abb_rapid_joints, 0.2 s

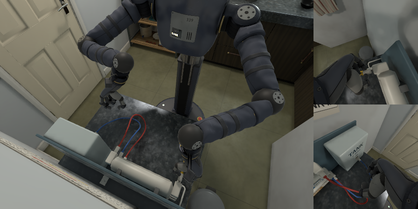R joints 66 33 -67 113 46 -115 146, 529 -136 255, 26 33 -91, 28 -93 -26, 20, tips 17 22 106, 17 71 108, 6 44 74, -10 40 66, -22 40 59. L joints 67 34 -67 80 55 -95 148, 646 213 195, 35 -43 -83, 14 -86 49, 1, tips 16 -35 106, 18 -57 108, 6 -45 63, -10 -44 56, -22 -42 51. Torso joints 819. Base. Camera 783 214 855, -49 -27 -83, -44 90 -4
T_ROB_R: MoveAbsJ [66.1,32.6,-66.6,113.2,45.8,-115.2,146.1], vmax, fine, tool0;
T_ROB_R: g_MoveTo 20.0;
T_ROB_R: Set_thumb [16.9,22.5,106.4];
T_ROB_R: Set_index [16.7,71.2,107.6];
T_ROB_R: Set_middle [6.0,43.7,74.2];
T_ROB_R: Set_ring [-9.8,40.3,65.8];
T_ROB_R: Set_little [-21.8,39.5,59.2];
T_ROB_L: MoveAbsJ [67.4,33.8,-66.7,80.4,54.5,-94.5,148.1], vmax, fine, tool0;
T_ROB_L: g_MoveTo 1.0;
T_ROB_L: Set_thumb [16.4,-34.9,105.9];
T_ROB_L: Set_index [18.4,-57.2,107.8];
T_ROB_L: Set_middle [6.5,-44.7,62.8];
T_ROB_L: Set_ring [-9.8,-43.5,55.8];
T_ROB_L: Set_little [-22.4,-42.4,50.6];
Set_torso [819.0];
Set_base [0.0,0.0,0.0];

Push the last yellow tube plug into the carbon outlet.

T_ROB_R: MoveAbsJ [66.1,32.5,-66.6,112.9,45.8,-115.1,146.0], vmax, fine, tool0;
T_ROB_R: Set_thumb [16.7,21.7,106.9];
T_ROB_R: Set_index [16.8,72.0,107.7];
T_ROB_R: Set_middle [6.0,43.8,74.2];
T_ROB_R: Set_ring [-9.9,39.9,65.5];
T_ROB_R: Set_little [-21.4,39.6,58.5];
T_ROB_L: MoveAbsJ [67.8,32.5,-66.7,78.1,54.4,-95.1,148.5], vmax, fine, tool0;
T_ROB_L: g_MoveTo 0.0;
T_ROB_L: Set_thumb [21.7,-60.7,86.5];
T_ROB_L: Set_index [25.2,-30.3,85.4];
T_ROB_L: Set_middle [6.5,-44.7,62.9];
T_ROB_L: Set_ring [-9.9,-43.7,55.2];
T_ROB_L: Set_little [-22.1,-42.4,50.7];
